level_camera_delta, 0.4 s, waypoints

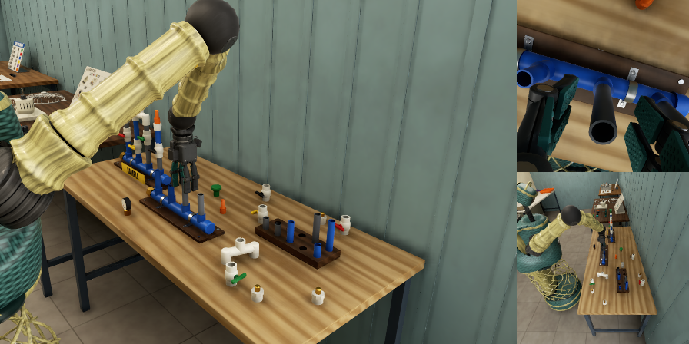R -229 579 1356, 0 100 1, 66 1 -75, 60. Base. Camera 720, 1 36 93, 100 -3 0

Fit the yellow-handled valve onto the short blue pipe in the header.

R500484500500500500500 B500500500
